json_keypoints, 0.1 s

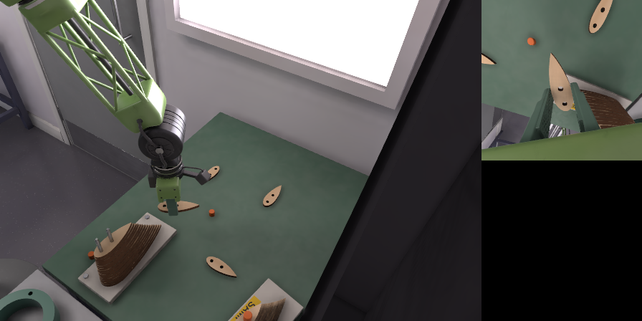R 744 -57 102, 0 0 -100, -1 -100 0, 32. Camera 816 -636 827, 11 71 -70, 99 -11 4
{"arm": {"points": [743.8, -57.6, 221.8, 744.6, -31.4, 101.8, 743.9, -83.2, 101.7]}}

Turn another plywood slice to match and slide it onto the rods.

{"arm": {"points": [711.6, -83.0, 260.3, 705.7, -58.8, 140.4, 718.4, -106.4, 140.3]}}
